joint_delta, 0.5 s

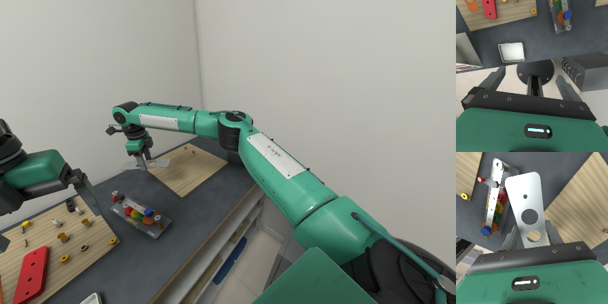R joints 98 8 -94 54 99 -92 -19, 738 -27 173, 0 1 -100, 91 -41 0, 55. L joints 117 39 -83 120 -59 99 -95, 411 124 317, 0 0 -100, 0 -100 0, 110. Torso joints 547. Base. Head -32 33. Camera 132 -46 558, 71 -45 -55, -53 -85 0

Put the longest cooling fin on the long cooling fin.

R501497500498500499500490 L500504501502500500498500 B500528537
